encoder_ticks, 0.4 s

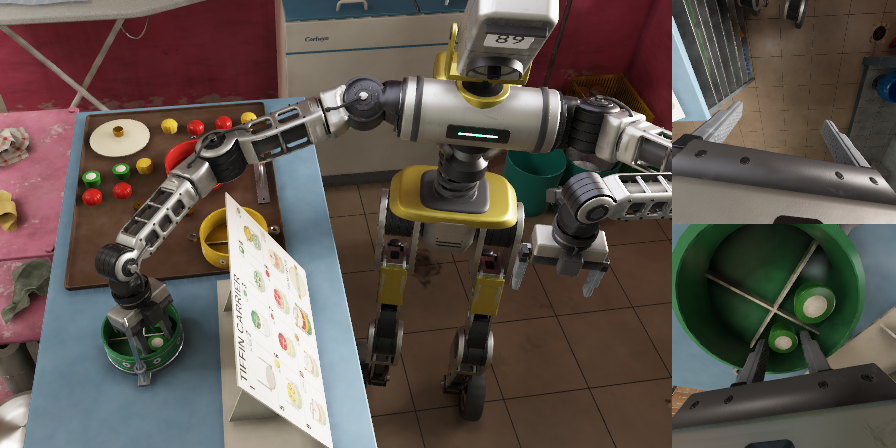R joints 52 66 -53 47 -86 80 93, 441 -571 38, 13 23 -96, -88 48 0, 44. L joints 108 41 -89 113 -73 97 -107, 379 137 265, 0 0 -100, 0 100 0, 110. Torso joints 468. Base. Camera 1161 -170 1189, -68 -6 -73, -12 99 3
2638,2804,1441,2580,1074,2957,3102,44,3273,2519,1040,3330,1221,3148,827,110,468,0,0,2048

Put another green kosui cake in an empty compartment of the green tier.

2642,2809,1442,2588,1074,2962,3107,46,3273,2519,1040,3331,1221,3148,827,110,468,0,0,2048
